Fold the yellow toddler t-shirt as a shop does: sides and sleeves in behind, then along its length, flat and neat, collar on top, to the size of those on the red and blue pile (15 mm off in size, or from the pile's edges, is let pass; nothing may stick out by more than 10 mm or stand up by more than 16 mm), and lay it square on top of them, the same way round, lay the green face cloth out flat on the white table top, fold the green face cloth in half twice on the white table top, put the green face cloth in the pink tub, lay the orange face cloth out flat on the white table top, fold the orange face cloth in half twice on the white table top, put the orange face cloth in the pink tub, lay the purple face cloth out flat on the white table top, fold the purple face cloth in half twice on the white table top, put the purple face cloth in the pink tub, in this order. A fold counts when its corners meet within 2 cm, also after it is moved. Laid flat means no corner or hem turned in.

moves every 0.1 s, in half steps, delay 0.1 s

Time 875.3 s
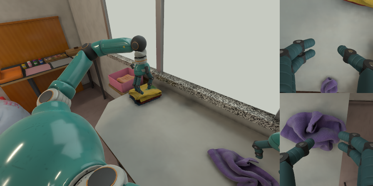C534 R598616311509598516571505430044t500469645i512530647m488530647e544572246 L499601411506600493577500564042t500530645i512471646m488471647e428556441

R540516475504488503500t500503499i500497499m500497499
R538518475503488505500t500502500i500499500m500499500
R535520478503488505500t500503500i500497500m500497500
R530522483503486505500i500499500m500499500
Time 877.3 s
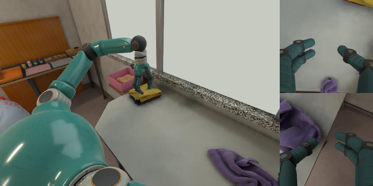C534 R613638303489596527590521461032t500475646i512524647m488524647e551583256 L499601411506600493577500564042t500530645i512471646m488471647e428556441

R496522507
R497522505
R497520504e500498500 Le500500500
R499516506
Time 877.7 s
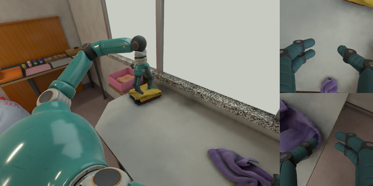C534 R612643304489596527590521461032t500475646i512524647m488524647e551585256 L499601411506600493577500564042t500530645i512471646m488471647e428556441

R499508504
hold
hold
hold
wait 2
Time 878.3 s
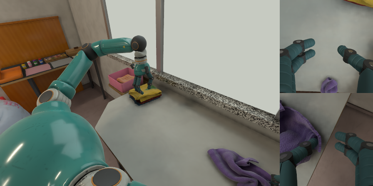C534 R612645305489596527590521461032t500475646i512524647m488524647e551584256 L499601411506600493577500564042t500530645i512471646m488471647e428556441

R502500498
hold
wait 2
R498498500t500503499i500498499m500497499
R496498501t500506498i500496499m500494498
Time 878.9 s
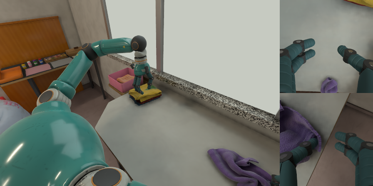C534 R612645304489596527590521462032t500475646i512524647m488524647e551584256 L499601411506600493577500564042t500530645i512471646m488471647e428556441

R495498503t500501500i500499500m500498500
R495498503t500503500i500498500m500497500
R496498501t500501501i500498501
R496498501t500504500i500496500m500495500
